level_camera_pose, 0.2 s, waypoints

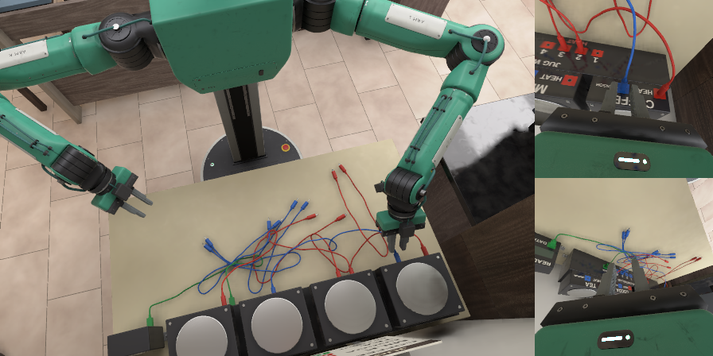R -368 854 294, 46 87 -20, 41 0 91, 26. L 312 936 202, 10 86 -50, 98 1 20, 22. Base. Camera 1098, -4 91 40, 100 4 0
R408713324546587480541500591026 L578734301510586450598501520022 B500500500

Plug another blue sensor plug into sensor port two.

R431723324550587497508499600026 L576726321498586449600500497026 B501500500
